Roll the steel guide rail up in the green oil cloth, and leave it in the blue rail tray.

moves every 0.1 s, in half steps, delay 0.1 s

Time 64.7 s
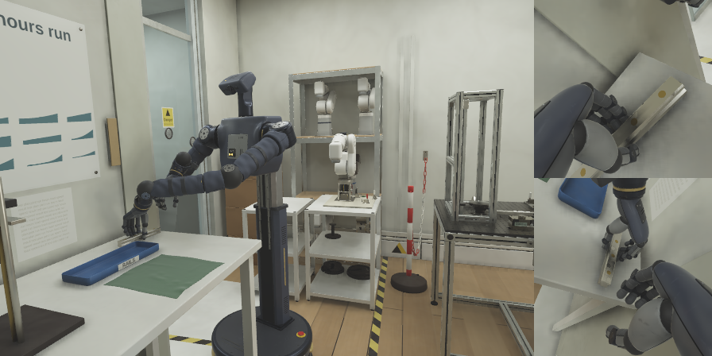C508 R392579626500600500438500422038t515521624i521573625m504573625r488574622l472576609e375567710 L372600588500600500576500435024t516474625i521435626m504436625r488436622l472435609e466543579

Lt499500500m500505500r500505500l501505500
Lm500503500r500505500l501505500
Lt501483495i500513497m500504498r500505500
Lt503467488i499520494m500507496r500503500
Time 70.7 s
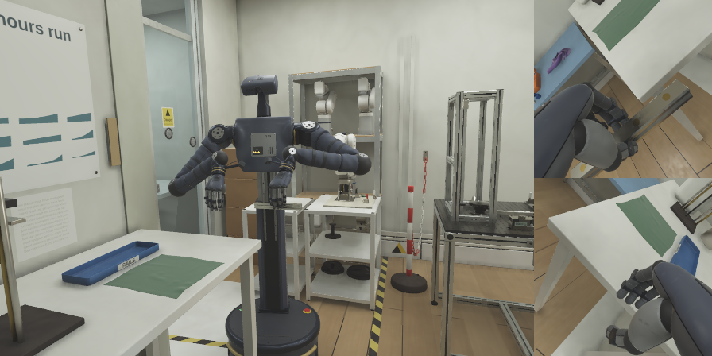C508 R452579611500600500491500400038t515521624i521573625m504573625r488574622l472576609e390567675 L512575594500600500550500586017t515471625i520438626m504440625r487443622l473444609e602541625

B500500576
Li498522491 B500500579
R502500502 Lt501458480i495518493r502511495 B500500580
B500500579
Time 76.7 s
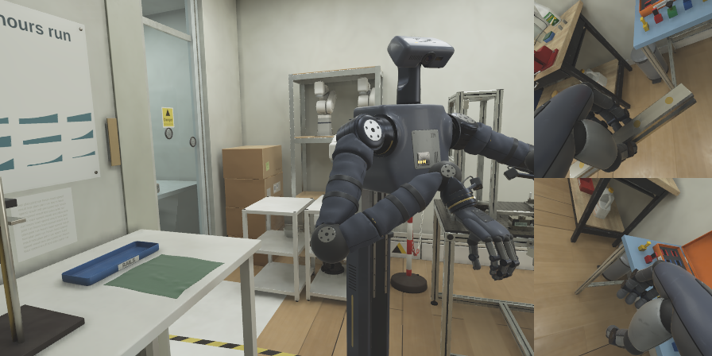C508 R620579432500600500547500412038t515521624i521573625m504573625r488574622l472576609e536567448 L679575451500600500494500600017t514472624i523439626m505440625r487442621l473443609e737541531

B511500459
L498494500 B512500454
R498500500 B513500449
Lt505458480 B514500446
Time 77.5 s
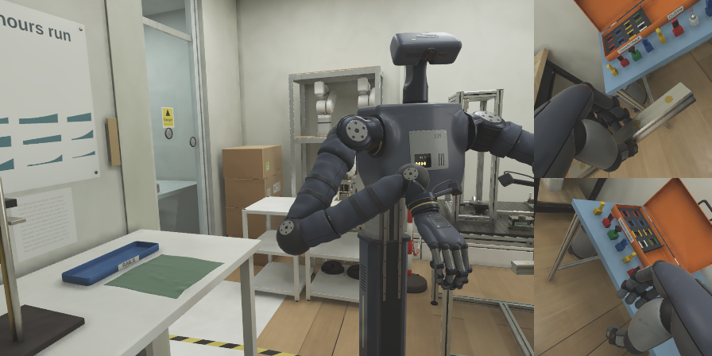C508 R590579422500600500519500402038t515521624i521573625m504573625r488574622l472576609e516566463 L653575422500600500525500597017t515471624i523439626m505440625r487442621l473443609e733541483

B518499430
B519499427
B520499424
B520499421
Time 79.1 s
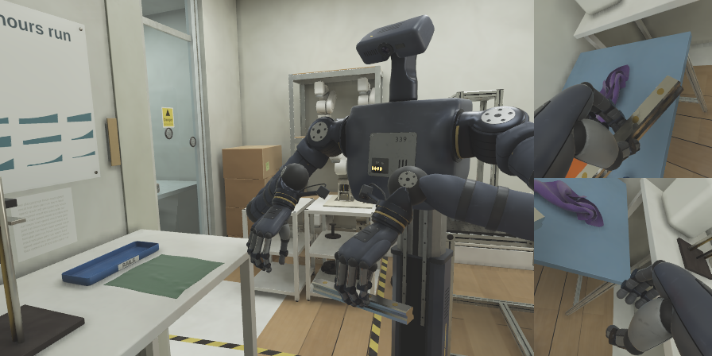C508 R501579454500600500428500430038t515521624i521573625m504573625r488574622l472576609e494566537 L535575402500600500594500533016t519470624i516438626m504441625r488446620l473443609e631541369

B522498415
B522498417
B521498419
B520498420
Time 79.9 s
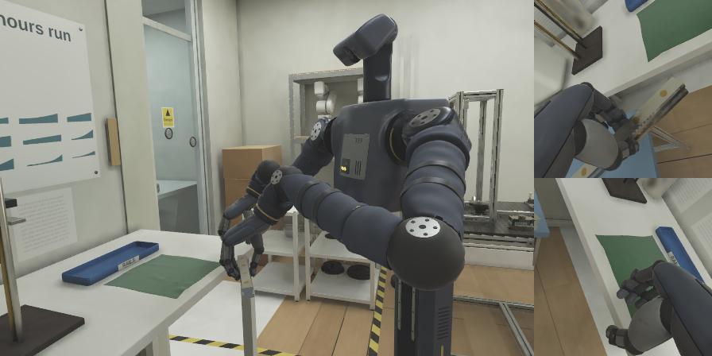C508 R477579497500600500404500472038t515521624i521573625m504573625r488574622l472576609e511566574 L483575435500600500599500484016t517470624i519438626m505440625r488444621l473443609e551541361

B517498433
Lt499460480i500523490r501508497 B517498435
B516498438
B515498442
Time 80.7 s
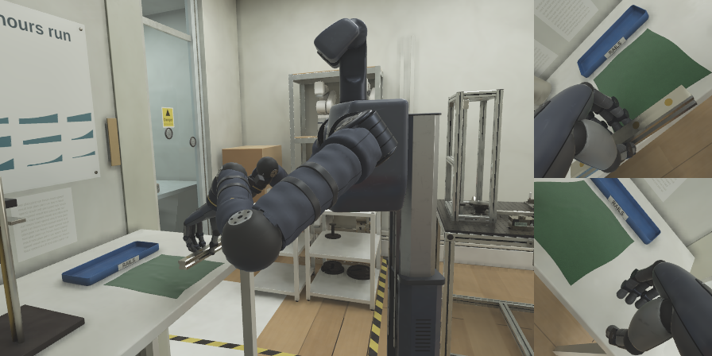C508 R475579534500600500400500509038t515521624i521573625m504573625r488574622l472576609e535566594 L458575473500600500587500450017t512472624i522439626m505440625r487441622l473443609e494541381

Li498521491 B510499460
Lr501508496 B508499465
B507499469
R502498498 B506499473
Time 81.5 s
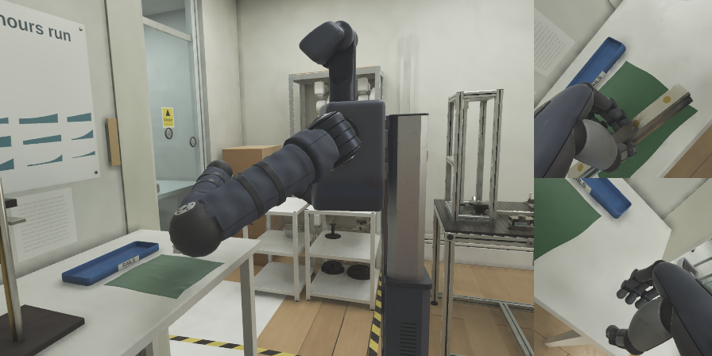C508 R479579551500600500403500526038t515521624i521573625m504573625r488574622l472576609e549567600 L451575494500600500577500436017t513471624i519439626m505440625r487442621l473443609e469541398

hold
hold
L502498498 B500500500
L499510494500496500500
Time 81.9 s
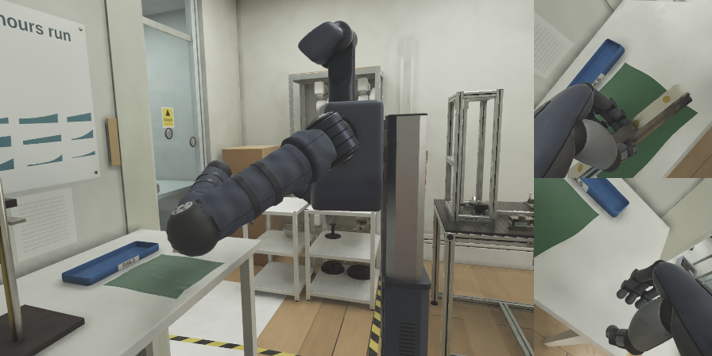C508 R479579551500600500404500527038t515521624i521573625m504573625r488574622l472576609e549567600 L451575495500600500576500435017t513471624i519439626m505440625r487443621l473443609e467541399

L496526489500494500500
L493540484500490500500
L492550480500488500500
L492552480500488502500t506459480i501523490m500512494r501505498
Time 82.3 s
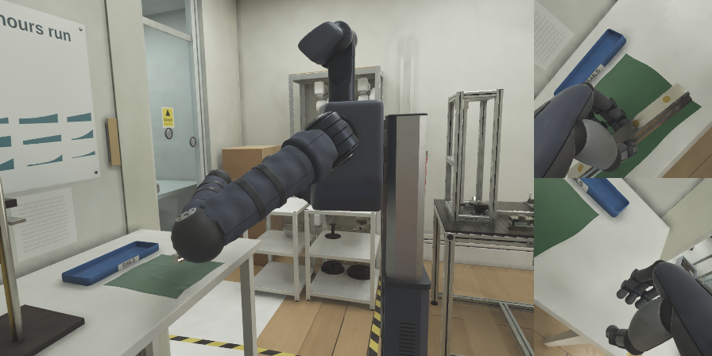C508 R479579551500600500404500527038t515521624i521573625m504573625r488574622l472576609e549567600 L450583492500600500580500440017t514471624i519439626m505440625r487443621l473443609e470543397

L493550484500490502500
L498542491500494500500
L501536496500496500500
L500528498
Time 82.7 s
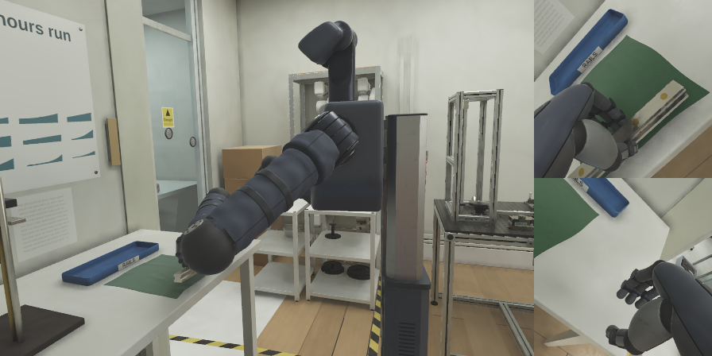C508 R479579551500600500404500527038t515521624i521573625m504573625r488574622l472576609e549567600 L448594489500600500583500445017t515471624i517438626m504441625r488444620l473443609e474548395

L502520500
L502512500
L500506500
L500502500t503459480i503525490m501511495r500503499
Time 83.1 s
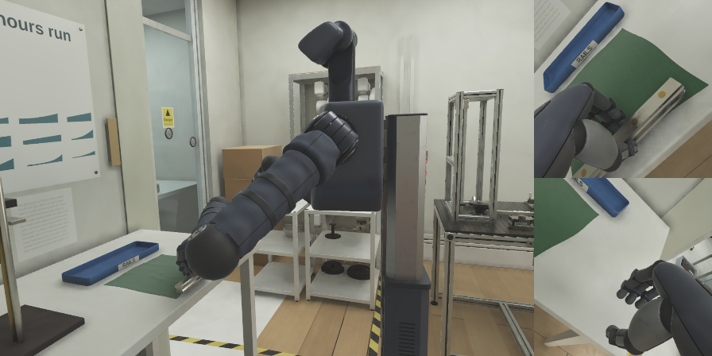C508 R479579551500600500404500527038t515521624i521573625m504573625r488574622l472576609e549567600 L448599489500600500584500445017t515471624i517438626m504441625r488444620l473443609e476550395

hold
hold
L502494500500504500500
L502492502500508500500i504525489
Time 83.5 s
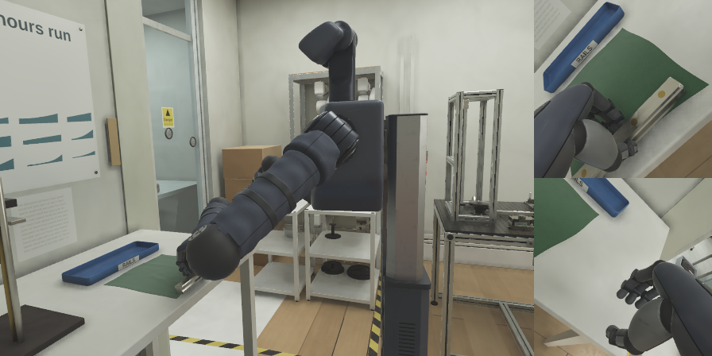C508 R479579551500600500404500527038t515521624i521573625m504573625r488574622l472576609e549567600 L448599489500600500583500445016t515471624i515439626m504441625r487444620l473443609e476550395

L502492502500512500500
L502494500500514500500t501459480i501525489r501503499e496484491
L502496498500510500500i496519492r501506498
L502500498i494517493
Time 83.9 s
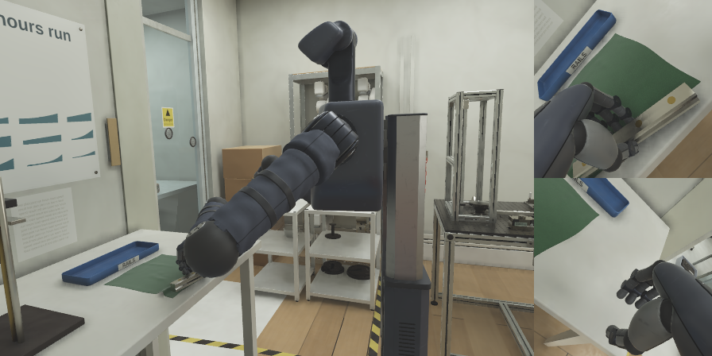C508 R479579551500600500404500527038t515521624i521573625m504573625r488574622l472576609e549567600 L449598490500600500578500438017t516472625i527440626m504440625r487441622l473443609e476548393

hold
Li497520492
hold
hold
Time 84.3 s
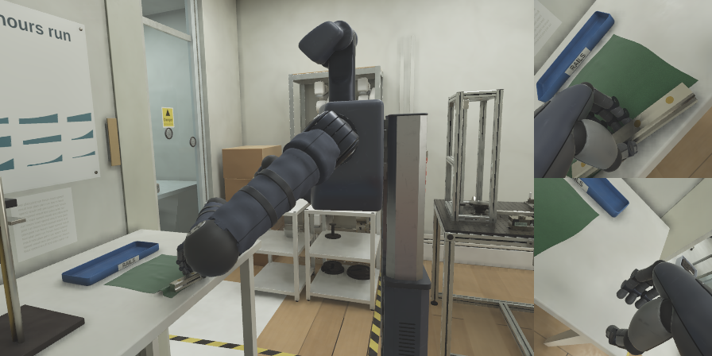C508 R479579551500600500404500527038t515521624i521573625m504573625r488574622l472576609e549566600 L449599490500600500578500437017t515471624i523439626m504440625r487441622l473443609e476548393

L500490500
L500482502
L498478502500498500500
L498482502500496500500
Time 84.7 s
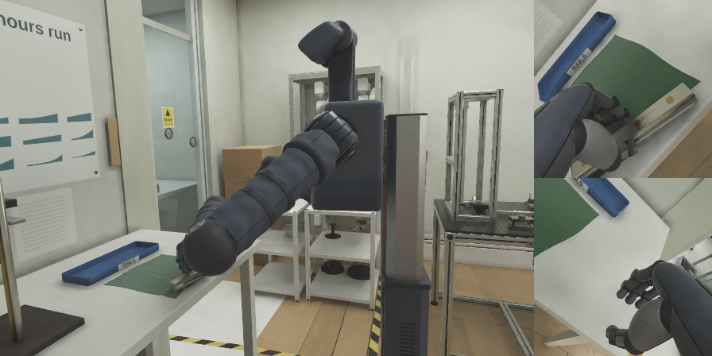C508 R479579551500600500404500527038t515521624i521573625m504573625r488574622l472576609e549566600 L449598489500600500578500437017t515471624i524439626m504440625r487441622l473443609e475547393

L498488502500494500500
L500492502500494500500
L500496502500494500500t503459480m501512494r501508497
L500498500500494502500
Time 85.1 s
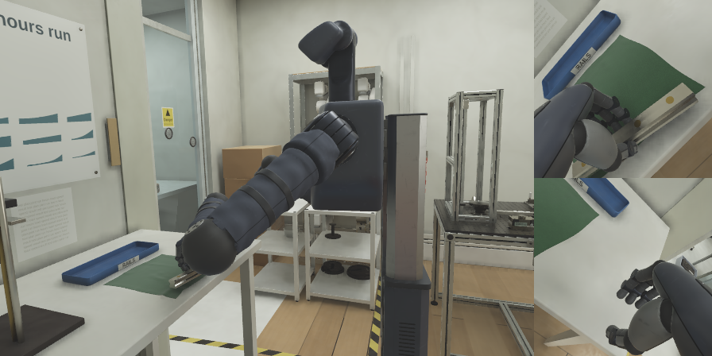C508 R479579551500600500404500527038t515521624i521573625m504573625r488574622l472576609e549566600 L448596490500600500580500440017t515471624i524439626m504440625r487441622l473443609e475547394

L500498500500496502500
L502498500500498500500
hold
Lt503459480i496521491
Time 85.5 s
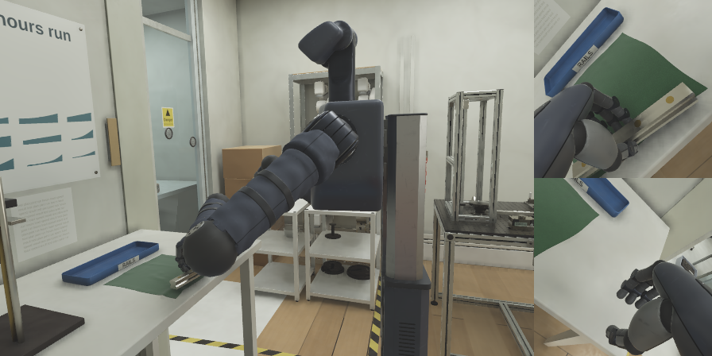C508 R479579551500600500404500527038t515521624i521573625m504573625r488574622l472576609e549566600 L448596490500600500582500443017t515471624i524439626m505440625r487441622l473443609e475548395

hold
hold
hold
Li500523490m500512494
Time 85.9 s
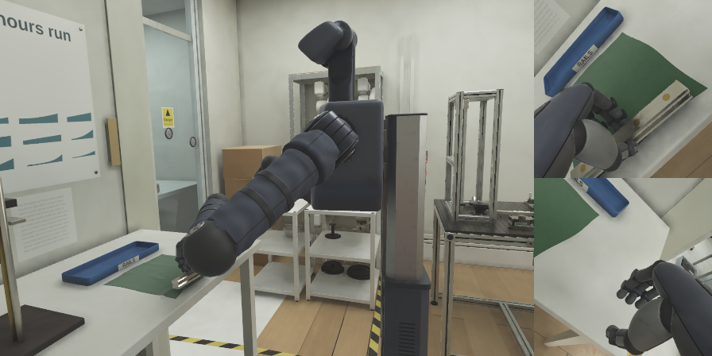C508 R479579551500600500404500527038t515521624i521573625m504573625r488574622l472576609e549566600 L448596490500600500582500443017t515471624i519439626m505440625r487443621l473443609e475548395

hold
hold
L502500498
L504506499
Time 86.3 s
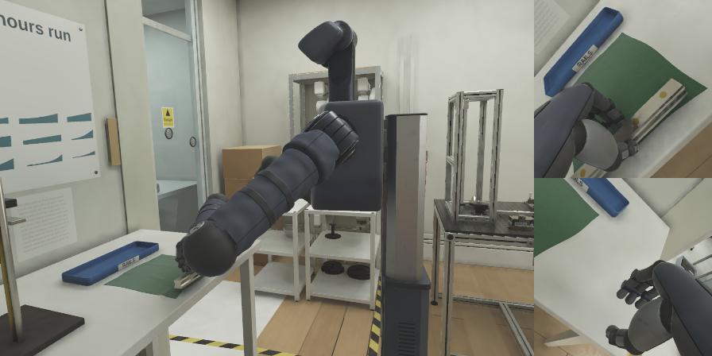C508 R479579551500600500404500527038t515521624i521573625m504573625r488574622l472576609e549566600 L448597490500600500582500443016t516471624i516439625m504441625r487445620l473443609e475548395

L504508499t502459480i504524490m501511495r501503499
L502504500
L500500500
hold
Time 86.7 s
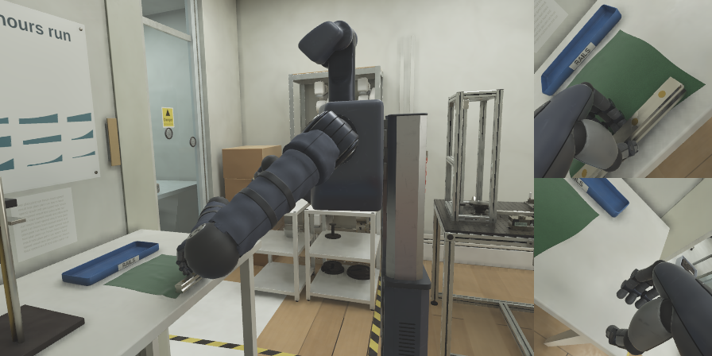C508 R479579551500600500404500527038t515521624i521573625m504573625r488574622l472576609e549566600 L448599490500600500582500443016t516471624i516439625m504441625r488444621l473443609e476549394

hold
R486500491500498500500 L500500500t500478493i503514496m500506498r500502499
R469502481 Lt500501500i500501500m500501500r500501500
R459504473500496500500 Lt500501500i499499500m500498500r500498500l500498500
R451504470500494500500 L500498500t500502500i499497500m500497500r500497500l500497500
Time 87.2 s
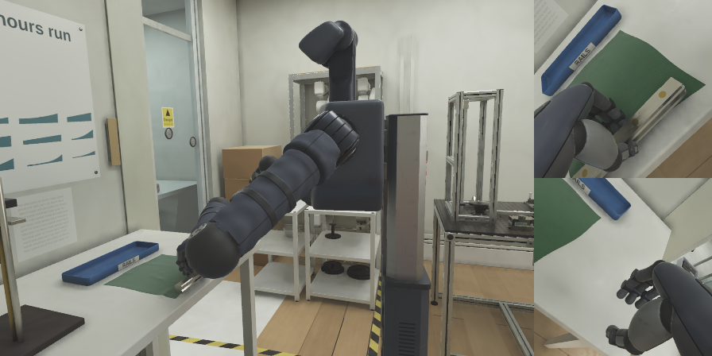C508 R476579549500600500403500526038t515521624i521573625m504573625r488574622l472576609e546567598 L448599490500600500582500443018t516473625i517438626m503441625r487444621l473443609e476549394

R445504468500494500500 L502488498t500502499i499496499m500496499r500495500l500495500
R442504466500494502500 L500474500t499505499i500493499m500492500r500490500l501491500
R440504463500494502500 L496460499t499507500i502491500m500489501r500486501l500488500
R440504463500494500500 L486454497t499505500m501491501l500490500e482474498
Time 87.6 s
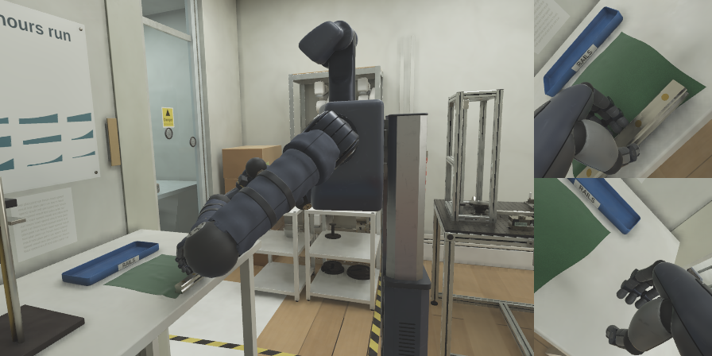C508 R464580542500600500402500521038t515521624i521573625m504573625r488574622l472576609e535569591 L448596490500600500582500443027t516476624i516433625m503435624r488438621l473437609e475548394

R440506465500494500500 L458464494500502500500t500502500i503497500r500494500l499491500
R439506467500494502500 L429480490500504500500t500499500i503499500
R439508469500494502500 L412490490500504500500r500499500
R438510473 L408494489500504500500
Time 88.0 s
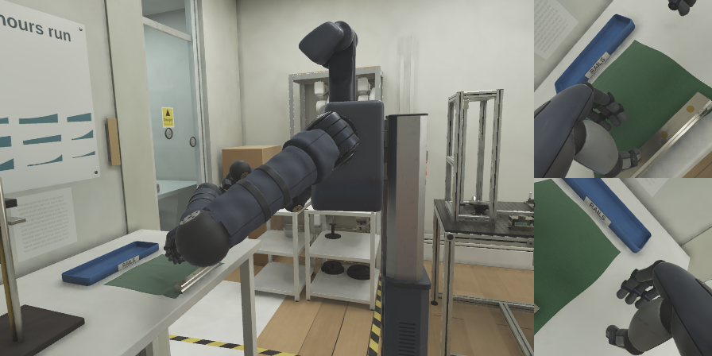C508 R451581535500600500401500517038t515521624i521573625m504573625r488574622l472576609e524569584 L440589489500600500581500442039t515481624i519427625m504427625r487427621l472425609e472543394

R435512479500496502500 L408496489500506500500i501500500
R434514482 L406496489
R435518489 L406498489500504500500
R436520495500498502500e469482483 L408498489500506500500e480482520
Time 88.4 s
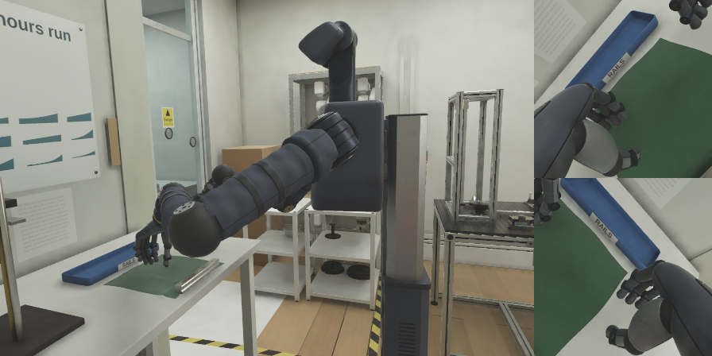C508 R437584530500600500401500514038t515521624i521573625m504573625r488574622l472576609e516567577 L420588486500600500579500439038t515480624i521427625m504427625r487426621l472424609e468540396

R434522501 L416502493
R436522505 L425508499502502502500
R440522506 L439518508
R445520507 L452522513
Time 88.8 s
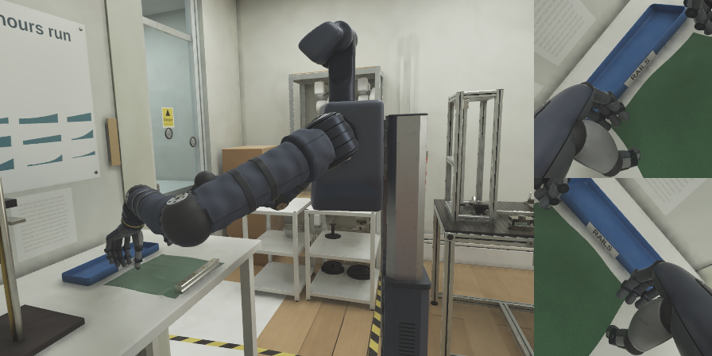C508 R422589529500600500401500513038t515521624i521573625m504573625r488574622l472576609e509563573 L401588485501600500577500436038t515480624i521427625m504427625r487426621l472424609e464537402

R452518506 L467520514
R462516507 L475516511
R479506502 L486508507
R494502501
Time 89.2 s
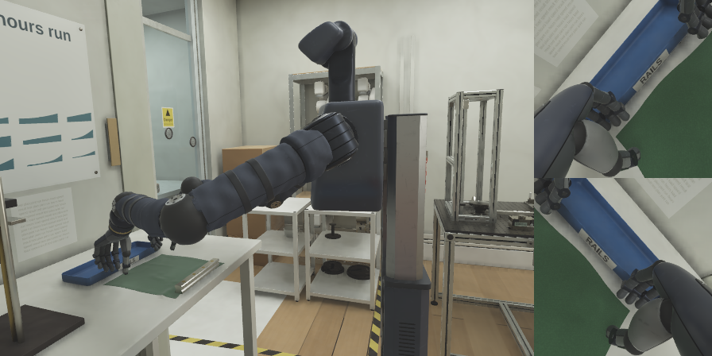C508 R412593531500600500401500513038t515521624i521573625m504573625r488574622l472576609e504560568 L393593488500600500577500436038t515480624i521427625m504427625r487426621l472424609e462539410

hold
L502500498
hold
hold
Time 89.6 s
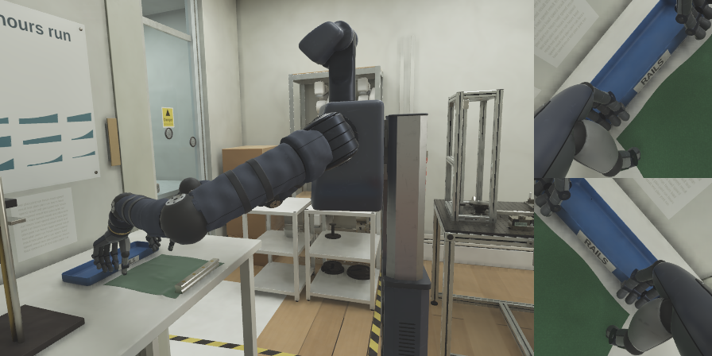C508 R411593531499600500401499513038t515521624i521573625m504573625r488574622l472576609e504560568 L392593488500600500577501436038t515480624i521427625m504427625r487426621l472424609e461539410

hold
L500500500
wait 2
R506512501 L504514501
R510524502502500502500 L508526500502500502500
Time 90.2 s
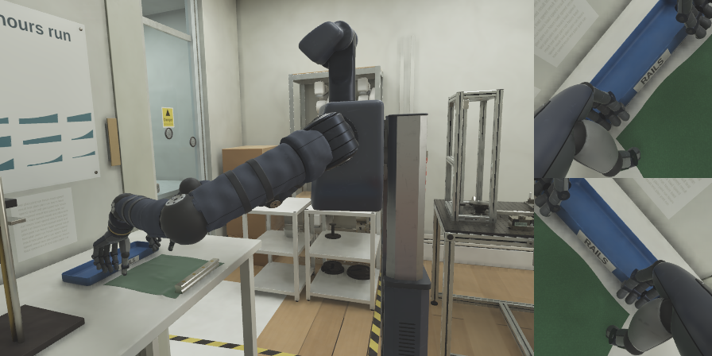C508 R411593531499600500401499513038t515521624i521573625m504573625r488574622l472576609e504560568 L392593488500600500577501436038t515480624i521427625m504427625r487426621l472424609e461539410

R510530502 L510530500
R506528501 L506528499502500502500
R504524501500500502500 L502522500
R500516500 L502516500
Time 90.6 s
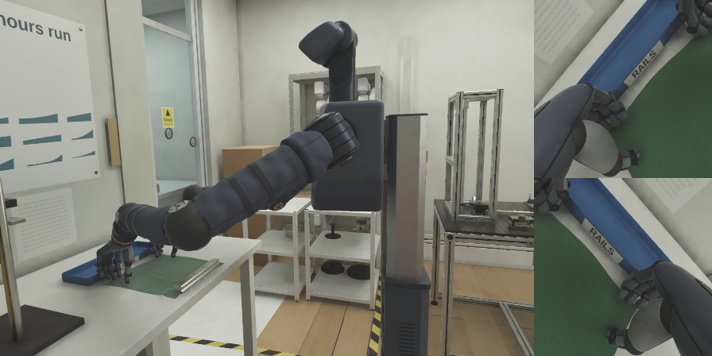C508 R413600531498600501401498513038t515521624i521573625m504573625r488574622l472576609e507563568 L394600488498600502577503436038t515480624i521427625m504427625r487426621l472424609e463542410

R500512500 L502514500
hold
Rt501499501
hold
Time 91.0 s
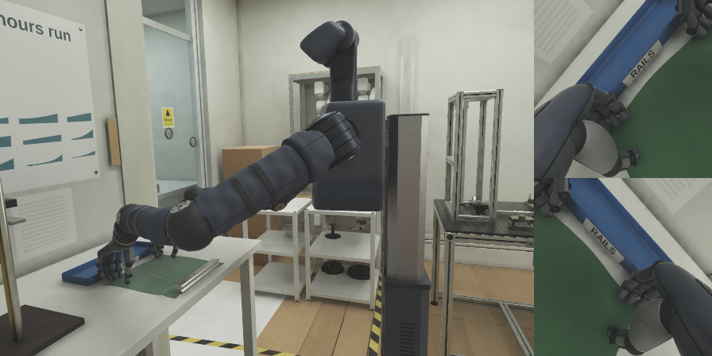C508 R413600531497600500401497513037t514521624i521573625m504573625r488574622l472576609e507563568 L394600488498600502577503436037t514479624i521427625m504427625r487426621l472424609e463543410

Rt501502500i500497500m500497500r500495500l500496500 Lt501497501i500504500m500505500r500504500l500504500
R500510502t501504500i500496500m500496500l500495500 L498510498t501496500i500505500r500505500
R500508502i500496500m500496500r500495500l500495500 L498508498t501496500i500505500m500505500r500505500l500505500
R500506502t501504500i500496500m500496500r500495500l500495500 L500508498t501495500i500505500m500505500r500505500l500505500
R502506500i500496500m500496500r500495500l500495500 L500508498i500505500m500505500r500505500l500505500
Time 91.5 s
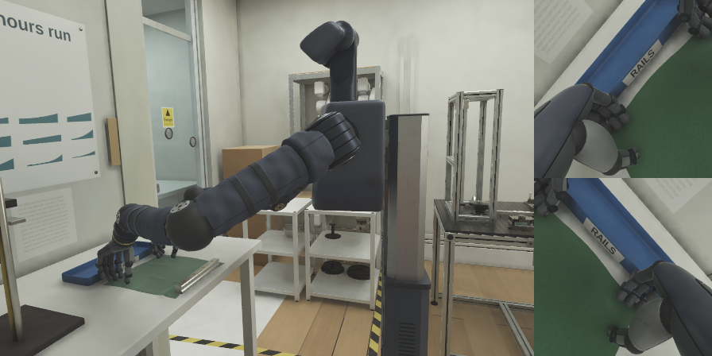C508 R413600531498600500401498513032t514523624i521570625m504570625r488569622l472571609e507563568 L394600488498600501577502436031t514478624i521432625m504431625r487431621l472428609e463543410

Rt501504500i500496500m500496500r500495500l500495500 L501508496t501495500i500505500m500505500r500505500l500505500
R502506500t501504500i500496500m500496500r500495500l500495500 L503508496t500494500i500505500m500505500r500505500l500506500
Ri500496500m500496500r500495500l500495500 Lt500494500i500505500m500505500r500505500l500506500
R502506500t501504500i500496500m500496500r500494500l500495500 L500508498t500494500i500505500m500506500r500505500l500506500
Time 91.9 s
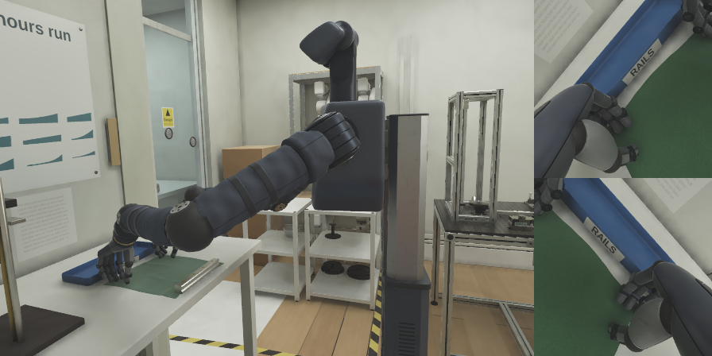C508 R414600531498600500401498513024t514526624i521565625m504565625r488562622l472565609e508564568 L395599487498600501577502436021t515474625i521438626m504438626r487438622l472435609e464543409

R502506500t500504500i500496500m500496500r500494500l500494500 L500508498t500493500i500506500m500506500r500505500l500506500
R502506500t500504500i500496500m500496500r500494500l500494500 L500508498t500493500i500506500m500506500r500505500l500506500
R502506500t500504500i500496500m500496500r500494500l500494500 L500508498t500492500i500506500m500506500r500505500l501506500
Rt500504500i500496500m500496500r500494500l501494500 L500508498t500491499i500506499m500506499r500505500l501506500
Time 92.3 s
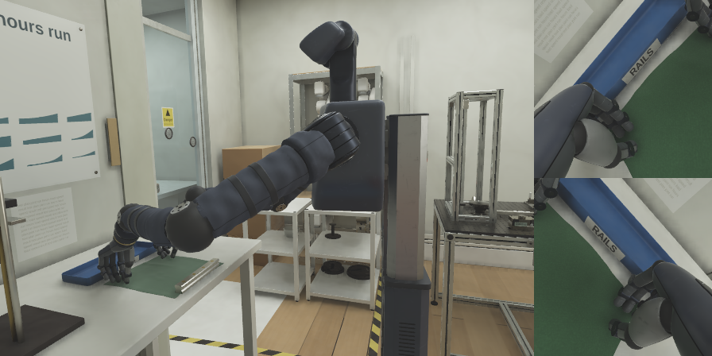C508 R415600531497600500401497513015t515530624i521560625m504559625r488555622l472557609e508564569 L395599487498600501577503436009t515469625i521445626m504445626r487444622l472443610e464543408

Rt500505500i500495500m500495500r500494500l501494500 L500508498t500490499i500506499m500506500r500505500l500506500
Rt500505500i500495500m500495500l500495500 Lt500491499i500505499m500504500r500505500
Rt500505500i500495500m500495500 Lt500492499r500504500
Rt500506500i500495500m500495500 Lt500491499
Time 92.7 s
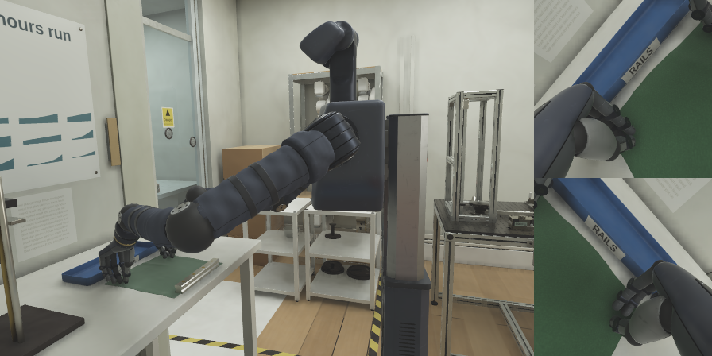C508 R415600531497600500401497513005t515534624i521554625m504554625r487548622l472550610e509564569 L396599487498600502577503436000t515462626i521451625m504452626r487450622l472450610e464543408

Rt500506500i500495499m500495500 Lt501492498m500501499
Rt500506500i500495499m500496500 Lt501486495i499506498m500504498
Rt500507500 Lt502479491i498510496m501506497
R498506502t500508499 Lt503475489i498513494m501507496
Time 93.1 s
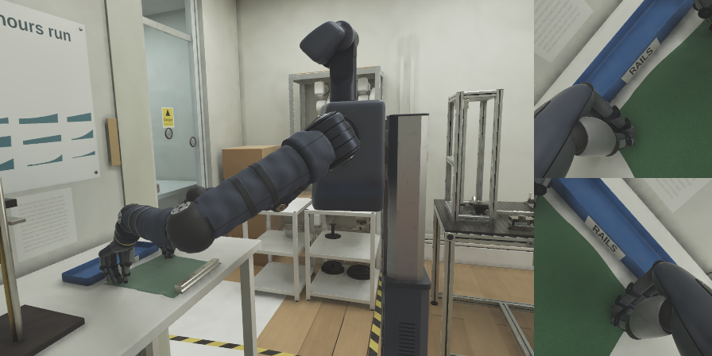C508 R415599531497600500401497513000t515538625i521549625m504548626r487547622l472549609e509564569 L396599487498600502577503436000t514460626i521451625m504453626r487453622l472451610e464543408

R500502500501500496500 L498500500498500498500
R502494500t501513495i499494497m500497498 L500492498497500495500m500506497
R505482497498500498500t502520492i498490496m500495497 L505480497
R511468494t503525489i498487494m501493496 L513470497e499482484
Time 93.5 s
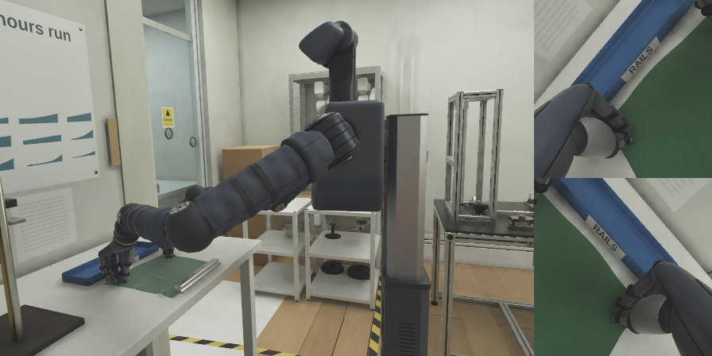C508 R415599531499600501401499513000t514540626i521548625m504547625r487547622l472549609e508564569 L396599486500600500577500436000t513458625i517450625m504453625r487453622l472451610e464542408

R520464492m501494497 L520466492
R522468492 L522468490t502497500i504503500m501498500r500498500l500499500
R513482495 L514480493i504501500m501496500r500496500l500496500
Rt501501500i498501500m500503500r500504500l501504500 Lt502499500i503500500r500497500
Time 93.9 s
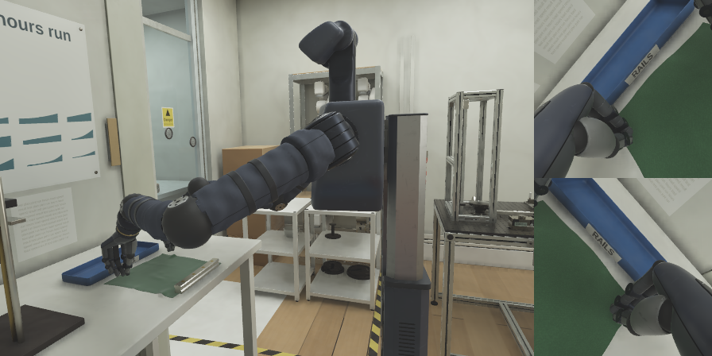C508 R419592529499600500401499513000t514543624i523548625m504547625r487547622l472549609e509564570 L399593485500600500577500436000t513458625i518449626m504453626r487452622l472451610e464539404

Ri498502500 Lt501498499
Rt501505498i498499499l500503500 Lt501496499i500501500
Rt501509497i499495498m500499499 Lt501496499
Rt501505498i500497499m500499499
